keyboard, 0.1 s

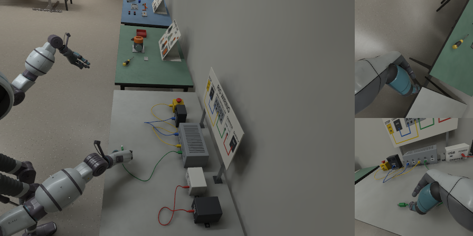R -162 1037 855, -10 67 73, 99 0 14, 8, tips 21 38 153, 23 79 155, 8 55 93. L -543 919 1551, 92 37 -10, 30 -86 -40, 10, tips 22 -36 153, 23 -80 155, 9 -54 93. Base. Camera 1885, 9 65 75, 99 -14 0

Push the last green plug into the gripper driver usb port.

R> a2 f2 w6
